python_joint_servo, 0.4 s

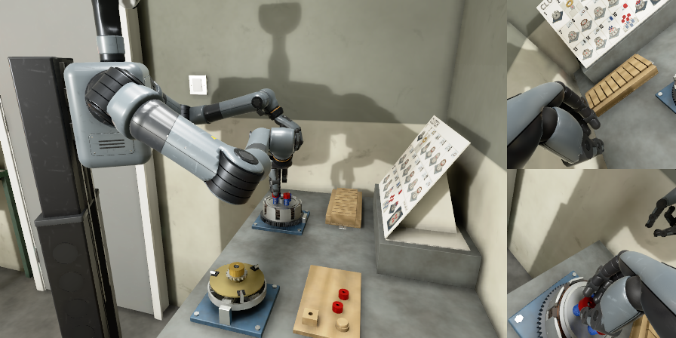R joints 47 40 -61 109 64 -56 -5, 500 38 121, -1 0 -100, 25 97 -1, 13, tips 16 34 123, 25 63 125, 6 63 124, -13 40 63. L joints 29 54 -23 104 60 -68 4, 625 254 205, 0 1 -100, -86 51 0, 13, tips 17 -32 124, 25 -62 124, 6 -61 124, -13 -40 66. Torso joints 715. Base. Camera 194 -963 524, 22 93 -30, 97 -23 -1
right.servo_j([0.824, 0.706, -1.073, 1.904, 1.113, -0.970, -0.091])
right.gripper.move(0.013)
right.move_thumb(0.016, 0.034, 0.123)
right.move_index(0.025, 0.063, 0.125)
right.move_middle(0.006, 0.063, 0.124)
right.move_ring(-0.013, 0.040, 0.063)
left.servo_j([0.510, 0.946, -0.405, 1.815, 1.046, -1.185, 0.071])
left.gripper.move(0.013)
left.move_thumb(0.017, -0.032, 0.124)
left.move_index(0.025, -0.062, 0.124)
left.move_middle(0.006, -0.061, 0.124)
left.move_ring(-0.013, -0.040, 0.066)
torso.move(0.715)
base.move(0.000, 0.000, 0.000)

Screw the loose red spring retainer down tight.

right.servo_j([0.623, 0.518, -1.087, 1.977, 0.269, -1.336, 0.974])
right.gripper.move(0.000)
right.move_thumb(0.018, 0.045, 0.119)
right.move_index(0.024, 0.055, 0.122)
right.move_middle(0.006, 0.057, 0.122)
right.move_ring(-0.013, 0.040, 0.059)
left.servo_j([0.509, 0.946, -0.405, 1.814, 1.047, -1.185, 0.069])
